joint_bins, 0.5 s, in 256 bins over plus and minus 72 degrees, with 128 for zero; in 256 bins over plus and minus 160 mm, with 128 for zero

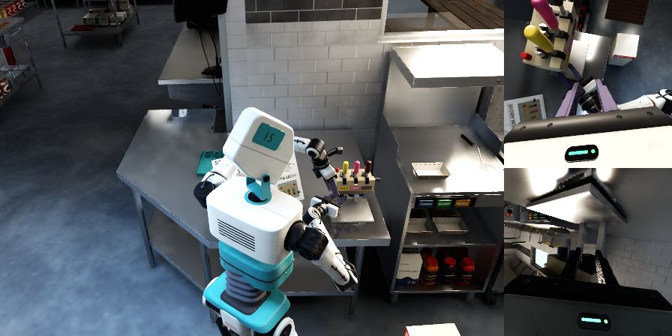R joints 27 15 -53 108 -36 -69 63, 605 -73 100, 98 -3 -19, 3 100 0, 36. L joints 113 4 -89 88 96 -80 53, 461 -104 236, 32 -20 -93, -54 -84 0, 40. Torso joints 381. Base. Camera -924 -775 1397, 64 52 -56, 61 -79 -4

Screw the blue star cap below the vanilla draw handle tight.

129 118 127 121 118 117 130 44 128 128 128 128 128 128 128 79 128 128 128 128
